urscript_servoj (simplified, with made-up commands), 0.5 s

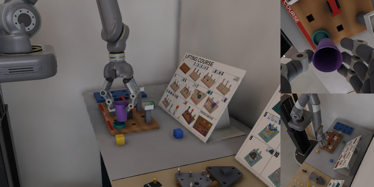R joints -24 31 -32 143 57 19 -38, 389 -44 921, 4 -3 -100, 86 -51 5, 49, tips 0 -37 176, 30 33 178, 0 35 179, -30 33 178. Torso joints 861. Base. Camera 165 -952 1282, 30 90 -32, 95 -32 -1
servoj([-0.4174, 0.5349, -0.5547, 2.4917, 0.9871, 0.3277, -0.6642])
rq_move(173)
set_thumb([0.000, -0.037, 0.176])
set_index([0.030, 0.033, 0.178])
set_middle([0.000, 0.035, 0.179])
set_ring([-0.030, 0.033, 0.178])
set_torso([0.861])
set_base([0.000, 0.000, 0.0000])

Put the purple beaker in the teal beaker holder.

servoj([-0.4006, 0.5407, -0.4932, 2.5090, 1.0580, 0.2875, -0.6807])
rq_move(178)
set_thumb([0.000, -0.036, 0.175])
set_middle([0.000, 0.033, 0.178])
set_ring([-0.030, 0.032, 0.178])
set_base([0.000, 0.000, -0.0003])
